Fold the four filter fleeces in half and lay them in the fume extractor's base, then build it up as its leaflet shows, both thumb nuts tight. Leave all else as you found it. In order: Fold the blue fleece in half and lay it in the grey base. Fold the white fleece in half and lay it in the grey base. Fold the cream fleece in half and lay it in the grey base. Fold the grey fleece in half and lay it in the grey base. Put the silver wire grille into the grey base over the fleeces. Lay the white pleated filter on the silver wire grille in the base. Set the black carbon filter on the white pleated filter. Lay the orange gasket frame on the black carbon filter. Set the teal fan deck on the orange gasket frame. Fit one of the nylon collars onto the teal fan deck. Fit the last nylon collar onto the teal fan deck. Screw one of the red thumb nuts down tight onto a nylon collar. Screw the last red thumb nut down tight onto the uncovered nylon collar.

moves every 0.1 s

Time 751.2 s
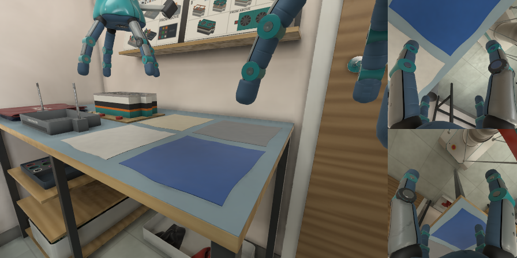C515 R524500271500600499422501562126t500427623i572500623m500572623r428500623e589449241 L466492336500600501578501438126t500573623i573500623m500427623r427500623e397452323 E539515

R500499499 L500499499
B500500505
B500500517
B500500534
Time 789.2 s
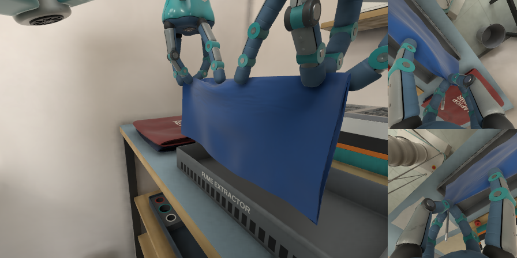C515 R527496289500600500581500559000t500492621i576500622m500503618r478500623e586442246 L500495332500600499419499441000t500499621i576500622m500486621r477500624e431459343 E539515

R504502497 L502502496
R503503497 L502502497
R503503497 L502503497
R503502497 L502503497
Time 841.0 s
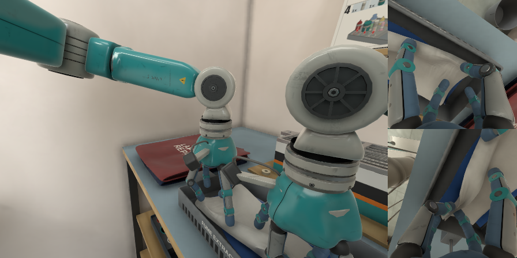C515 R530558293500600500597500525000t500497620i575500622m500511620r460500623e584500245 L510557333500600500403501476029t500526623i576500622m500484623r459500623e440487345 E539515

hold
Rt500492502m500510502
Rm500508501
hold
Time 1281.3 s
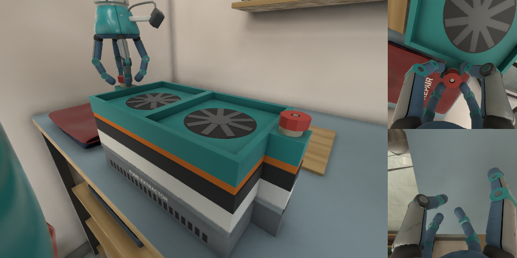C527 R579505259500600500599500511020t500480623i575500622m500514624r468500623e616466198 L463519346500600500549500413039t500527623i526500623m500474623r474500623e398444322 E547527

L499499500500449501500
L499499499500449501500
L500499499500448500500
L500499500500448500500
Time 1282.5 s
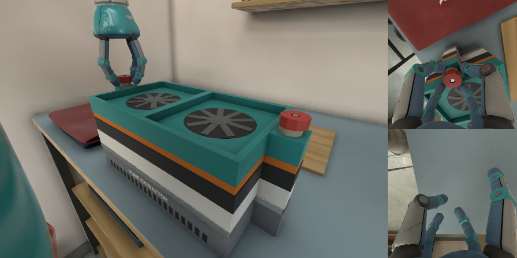C527 R579505259500600500599500511020t500480623i575500622m500514624r468500623e616466198 L463519346500600500534500594039t500527623i526500623m500474623r474500623e399442322 E547527

L500498500500449500500
L500499500499449501500
L499499500499449501500
L499499500500448500500
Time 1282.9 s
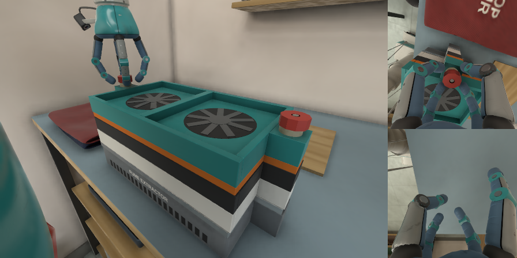C527 R579505259500600500599500511020t500480623i575500622m500514624r468500623e616466198 L463519346500600500451500587039t500527623i526500623m500474623r474500623e399442322 E547527

L499499499500448500500e500501500
L500498499500449500500
L500499500500449500500
L499499499499456501500
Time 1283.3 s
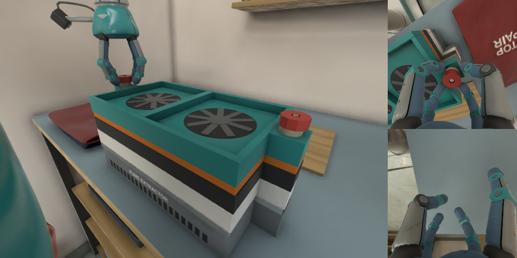C527 R579505259500600500599500511020t500480623i575500622m500514624r468500623e616466198 L463519346500600500405500530039t500527623i526500623m500474623r474500623e399442322 E547527

L499498499499467500500
L499499500500480500500
hold
L500499499
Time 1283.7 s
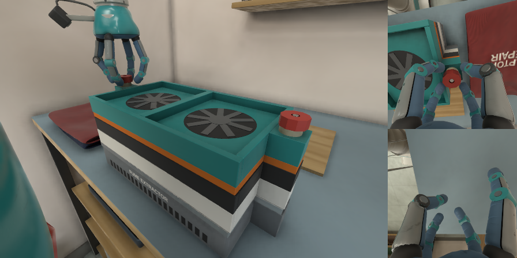C527 R579505259500600500599500511020t500480623i575500622m500514624r468500623e616466198 L463519346500600500400500506039t500527623i526500623m500474623r474500623e399441322 E547527

L500498499500500500500
hold
Lt500498500i499500500m500502500r502500500
Lt500495500i496500500m500505500r506500500
Lt500495500
Lt500495500i495500500m500506500r506500500
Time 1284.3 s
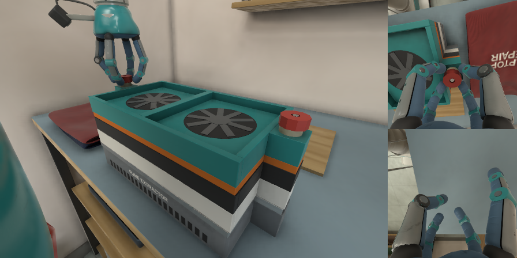C527 R579505259500600500599500511020t500480623i575500622m500514624r468500623e616466198 L463519346500600500400500506032t500523623i523500623m500477623r477500624e399441322 E547527

Lt500495500i495500500m500506500r506500500
Lt500495500i495500500m500506500r506500500
Lt500499500i498500500m500501499r501500499
Lt500494497i492500496m500510495r510500495
Lt500487493i482500491m500519490r520500489
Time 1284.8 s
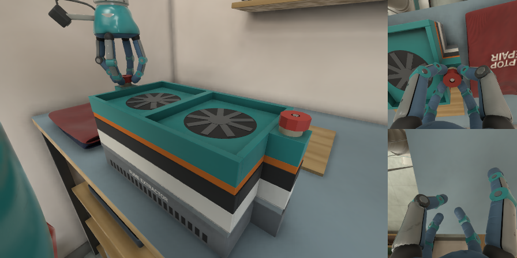C527 R579505259500600500599500511020t500480623i575500622m500514624r468500623e616466198 L463519346500600500400500506026t500519623i520500623m500480623r480500624e399441322 E547527

Lt500481490i475500485m500527484r528500484
hold
Lt500483491r526500485
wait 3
Lt500487493i481500490m500521489r521500489
Lt500489494i484500492m500518491r518500491
hold
hold
L499498499500502500500
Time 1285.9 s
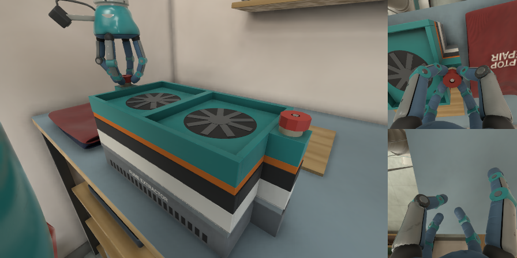C527 R579505259500600500599500511020t500480623i575500622m500514624r468500623e616466198 L463519346500600500400500506024t500518623i519500622m500481623r482500623e399441322 E547527

L499498499500508500500
L499499499500516500500
L499499499500525500500
L499500499500531500500
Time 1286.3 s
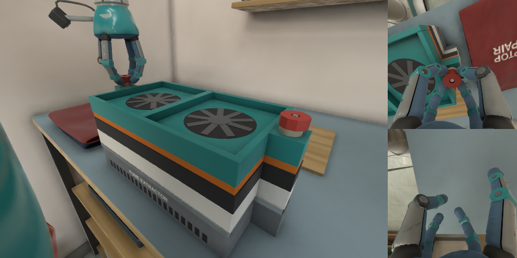C527 R579505259500600500599500511020t500480623i575500622m500514624r468500623e616466198 L463519346500600500404500528024t500518622i519500622m500481623r482500623e399442322 E547527

L499500499500533500500t500487493i482500490m500520489r521500489
L499500499500533499500t500486493i480500490m500521489r522500488
L499501499500533499500t500484492i478500488m500524487r524500486
L499500499500533500500t500483491i477500487m500525486r525500485
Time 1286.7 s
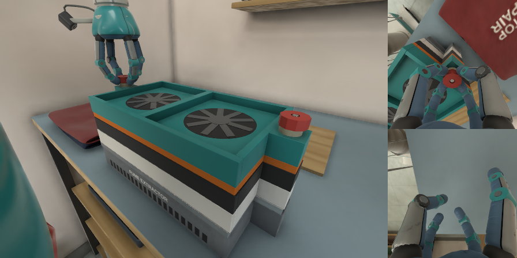C527 R579505259500600500599500511020t500480623i575500622m500514624r468500623e616466198 L463519346501600500429501570023t500518622i518500622m500481623r482500623e399442322 E547527

L499500499500533500500
L499500499500533500500
L499500499501533500500
L499500499500534500500
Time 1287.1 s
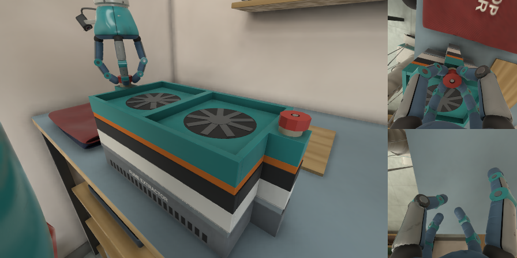C527 R579506259500600500599500511020t500480623i575500622m500514624r468500623e616466198 L463519346500600500470500596023t500518622i518500622m500482623r482500623e399443322 E547527

L499500499500534499500
L499500499500533499500
L499500499500533500500
L499500499500533500500
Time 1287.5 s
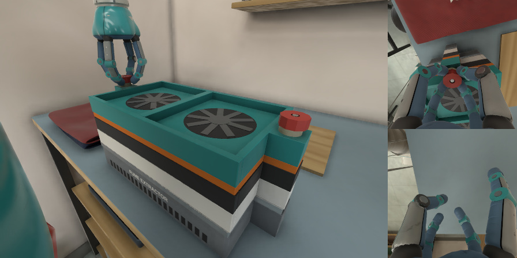C527 R579505259500600500599500511020t500480623i575500622m500514624r468500623e616466198 L463519346500600500520500598023t500518622i518500622m500482623r482500623e398443322 E547527

L499501499500533500500
L499500499500533499500
L499500500500533499500
L499500500500533500500
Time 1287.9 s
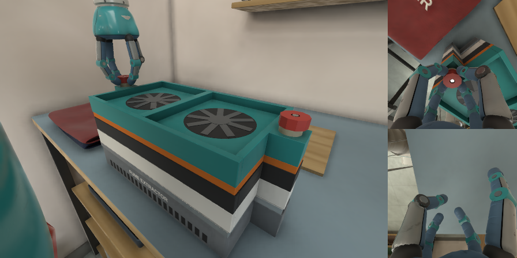C527 R579505259500600500599500511020t500480623i575500622m500514624r468500623e616466198 L463520346500600500564500577023t500518622i518500622m500482623r482500623e398443322 E547527

L499500499500534500500
L499500500500534499500
L499500500501533499500
L499500499501533500500
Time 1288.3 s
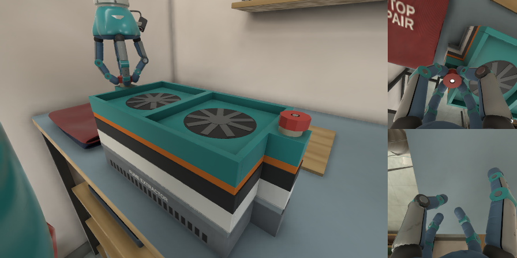C527 R579505259500600500599500511020t500480623i575500622m500514624r468500623e616466198 L463520346500600500593500537023t500518622i518500622m500482623r482500623e398443322 E547527

L499500500500533500500
L499500500500533499500
L499500500500533499500
L499499500500533500500
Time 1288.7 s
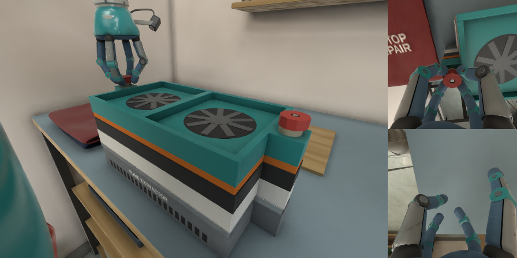C527 R579505259500600500599500511020t500480623i575500622m500514624r468500623e616466198 L463520346500600500599500489023t500518622i518500622m500482623r482500623e398443322 E547527

L499500500500533500500
L499500500500533499500
L499499500500533499500
L500500500500533500500
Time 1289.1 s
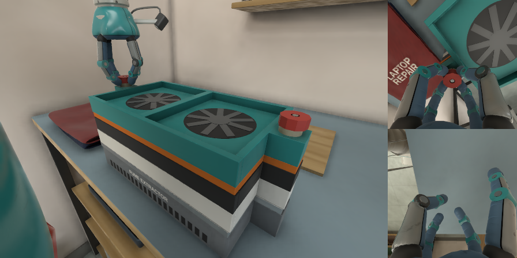C527 R579505259500600500599500511020t500480623i575500622m500514624r468500623e616466198 L463520346500600500582500443023t500518622i518500622m500482623r482500623e398444322 E547527

L500500500501534500500
L499499500500534499500
L499500500500533499500
L500500500500533500500t500484491m500524486r524500486
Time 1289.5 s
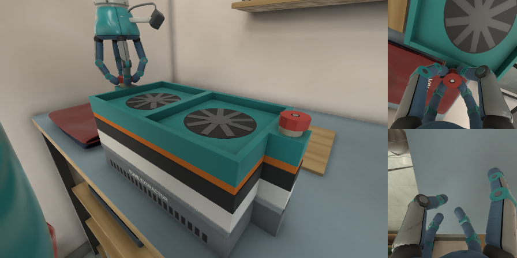C527 R579505259500600500599500511020t500480623i575500622m500514624r468500623e616466198 L463520346500600500545500411023t500518622i518500622m500482623r482500623e398444322 E547527

L500499499500533500500t500484492i478500488m500523487r523500487
L500500500500533499500t500483491i477500487m500525486r525500486
L500500500500533499500t500484491i478500487m500524486r524500486
L500499499500534499500t500484492i479500488m500523487r524500487
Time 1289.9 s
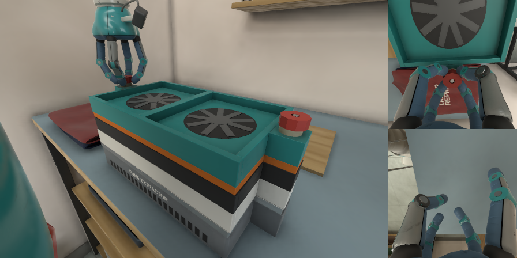C527 R579505259500600500599500511020t500480623i575500622m500514624r468500623e616466198 L463520346500600500497500400023t500518622i518500622m500482623r482500623e398444323 E547527

L500500499500534500500t500483491i477500487m500525486r525500486
L500500499500533500500
L500499499500533499500
L500499499500533499500r525500485
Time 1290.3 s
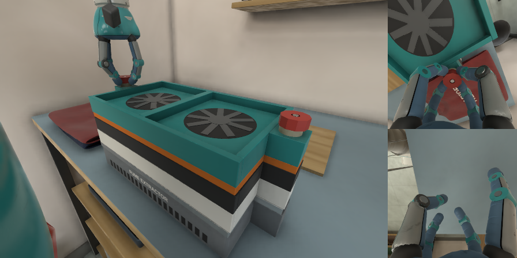C527 R579505259500600500599500511020t500480623i575500622m500514624r468500623e616466198 L463520346500600500455500411023t500518622i518500622m500482623r482500623e398444323 E547527

L500500499500533500500
L500500499500532500500
L500500499500525499500
L500500499500517499500
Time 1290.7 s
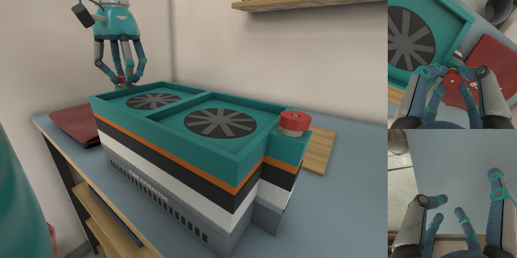C527 R579505259500600500599500511020t500480623i575500622m500514624r468500623e616466198 L463520346500600500418500443023t500518622i518500622m500482623r482500623e398444323 E547527

L500500499500509500500
hold
hold
L500499500500500500500
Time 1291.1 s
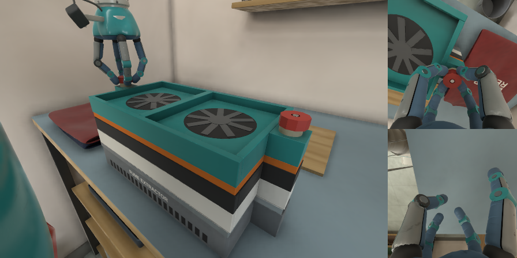C527 R579505259500600500599500511020t500480623i575500622m500514624r468500623e616466198 L463520346500600500413500451023t500518622i518500622m500482623r482500623e398444323 E547527

hold
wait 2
Lt500487494i482500491m499519490r519500490
Lt500496498i494500497m500507497r507500497
Lt500501500i501500500m500499500r499500500
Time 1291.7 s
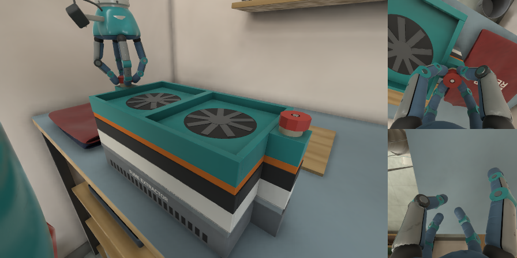C527 R579505259500600500599500511020t500480623i575500622m500514624r468500623e616466198 L463520346500600500413500451024t500519623i519500622m500481623r481500623e398444323 E547527

Lt500502500i502500500m500498500r498500500
Lt500503500i503500500m500497500r497500500
Lt500504500i504500500m500496500r496500500
L499499499t500505500i505500500m500495500r494500500
hold
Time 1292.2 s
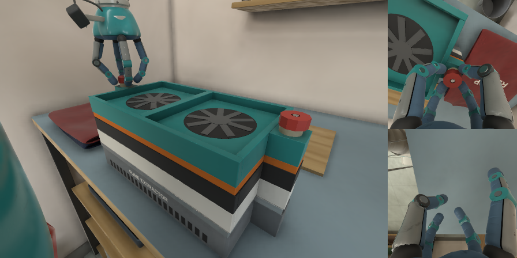C527 R579505259500600500599500511020t500480623i575500622m500514624r468500623e616466198 L463520346500600500413500451033t500524623i523500622m500477623r477500623e398444323 E547527

Li502500501m500497500r497500500
Li501500501
hold
hold
L500499500500499500500
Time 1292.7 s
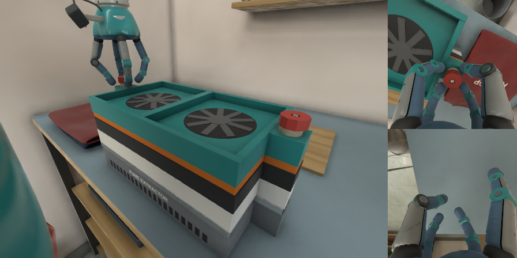C527 R579505259500600500599500511020t500480623i575500622m500514624r468500623e616466198 L463520346500600500413500450038t500526623i526500623m500474623r474500623e398444323 E547527

L499498500500493500500
L499498500500484500500
L499498499500470500500
L500498499500458500500
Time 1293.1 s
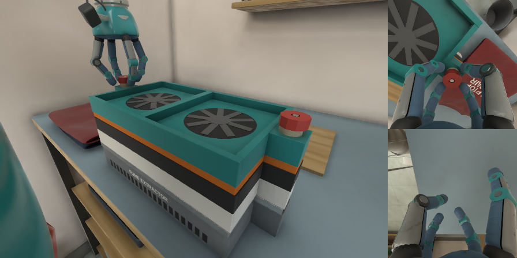C527 R579505259500600500599500511020t500480623i575500622m500514624r468500623e616466198 L463519346500600500434500425038t500526623i526500623m500474623r474500623e398444322 E547527

L500498499500452500500
L500499500500450500500
L499499500499450500500
L499499499499450500500
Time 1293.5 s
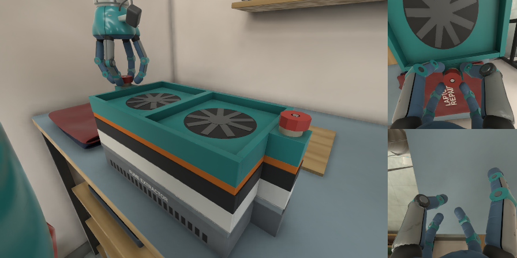C527 R579505259500600500599500511020t500480623i575500622m500514624r468500623e616466198 L463519346500600500492500400038t500526623i526500623m500474623r474500623e398443322 E547527

L500499499500450501500
L500499499500451501500
L500499500500451500500
L499498500500450500500
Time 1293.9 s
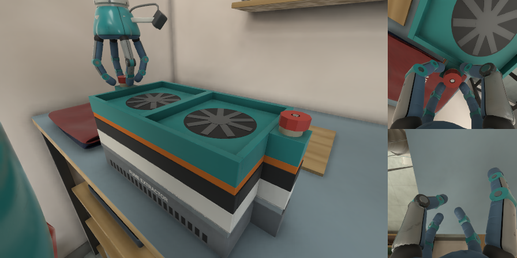C527 R579505259500600500599500511020t500480623i575500622m500514624r468500623e616466198 L463519346500600500568500427038t500526623i526500623m500474623r474500623e398443322 E547527

L499498499500450500500
L500499500500450500500
L500499500499450500500
L499499499499450500500
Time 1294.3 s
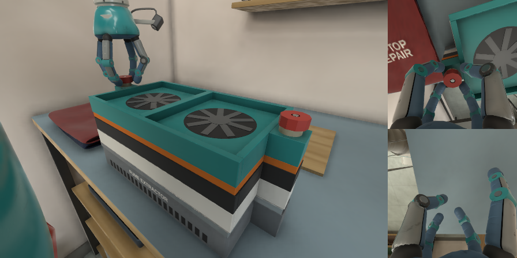C527 R579505259500600500599500511020t500480623i575500622m500514624r468500623e616466198 L463519346501600499600499492038t500526623i526500623m500474623r474500623e398443322 E547527

L499499499500450501500
L500499499500451501500
L500499500500451500500
L499499500500450500500
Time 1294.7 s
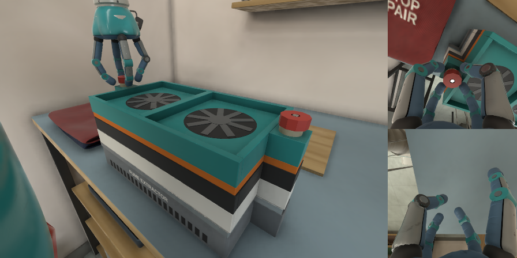C527 R579505259500600500599500511020t500480623i575500622m500514624r468500623e616466198 L463520346500600500579500561038t500526623i526500623m500474623r474500623e399442322 E547527

L499498499500450501500
L500498499500452501500
L499499500500460500500
L499499500500471500500
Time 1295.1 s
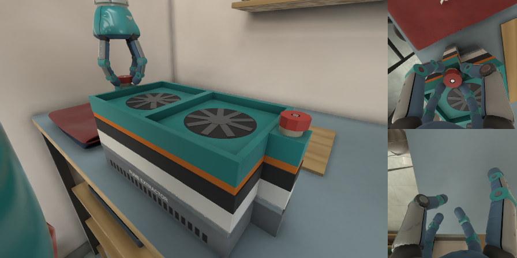C527 R579505259500600500599500511020t500480623i575500622m500514624r468500623e616466198 L463519346500600500532500595038t500526623i526500623m500474623r474500623e399441322 E547527

L500499499500485500500
L500499499
hold
L499498500500500500500
Lt500496500i495500500m500504500r504500500
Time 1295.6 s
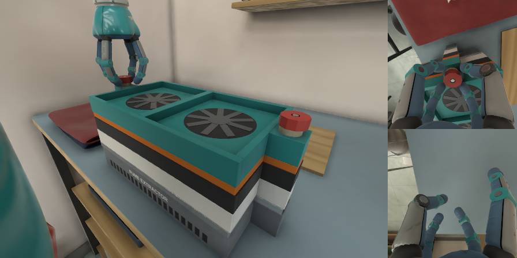C527 R579505259500600500599500511020t500480623i575500622m500514624r468500623e616466198 L463519346500600500519500598038t500526623i526500623m500474623r474500623e399441322 E547527

Lr505500500
Lt500496500i494500500m500505500r505500500
Lt500496500i494500500m500505500r505500500
Lt500496500i494500500m500505500r505500500
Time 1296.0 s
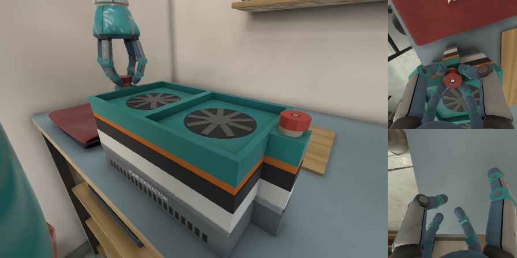C527 R579505259500600500599500511020t500480623i575500622m500514624r468500623e616466198 L463519346500600500519500598029t500522623i520500624m500479623r478500623e399441322 E547527

Lt500496500i494500500m500505500r501500500
Lt500498499i494500497m500505498r506500498
Lt500491496i484500492m500514493r516500493
Lt500488493i480500488m500519489r521500489
Lt500488494i481500490m500518491
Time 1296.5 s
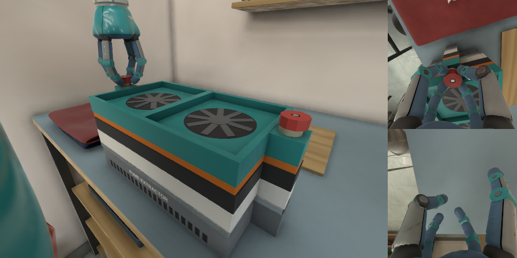C527 R579505259500600500599500511020t500480623i575500622m500514624r468500623e616466198 L463519346500600500519500598025t500520623i518500623m500481623r480500623e399441322 E547527

Lr519500490
hold
Li481500490r519500490
Lm500518491
Lt500488494i480500489r520500489
Lm500519490
Lt500487494i479500488r521500489
Li478500488
L500499499500504500500t500487493m500520489r522500488
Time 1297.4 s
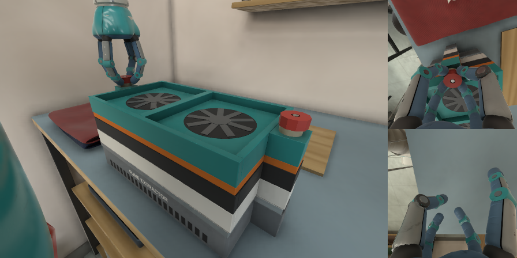C527 R579505259500600500599500511020t500480623i575500622m500514624r468500623e616466198 L463519346500600500519500598024t500519622i518500623m500482622r481500623e399441322 E547527

L500499499500509500500t500486493i478500487m500521489
L500498499500514500500i477500487r523500488
L500498499500517500500t500485492i476500485m500522487r524500486
L500498499500519499500i475500485m500523487
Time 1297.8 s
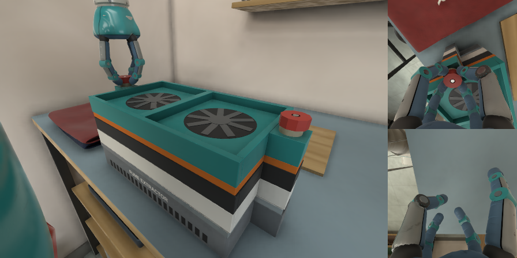C527 R579505259500600500599500511020t500480623i575500622m500514624r468500623e616466198 L463519346500600500540500592023t500519622i518500623m500482622r481500623e399442322 E547527

L500498499500520499500r525500486
L500498499500520500500
L500498499500520500500
L500498499500520500500
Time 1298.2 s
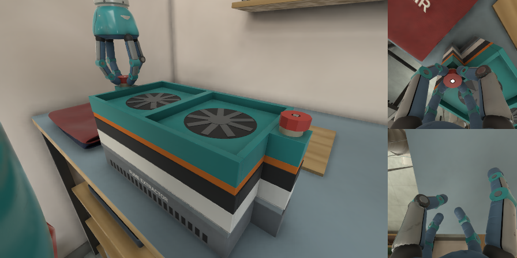C527 R579505259500600500599500511020t500480623i575500622m500514624r468500623e616466198 L463519346500600500563500578023t500518622i518500623m500482622r481500623e399442322 E547527

L500498499500520500500
L500498499500519499500
L499498499500519499500
L499498499500520500500
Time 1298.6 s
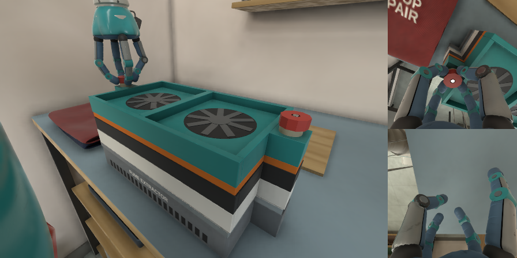C527 R579505259500600500599500511020t500480623i575500622m500514624r468500623e616466198 L463520346500600500585500553023t500519622i518500623m500482622r481500623e399442322 E547527

L500498499500520500500
L500498499501520500500
L499498499501520500500
L499498499500519500500
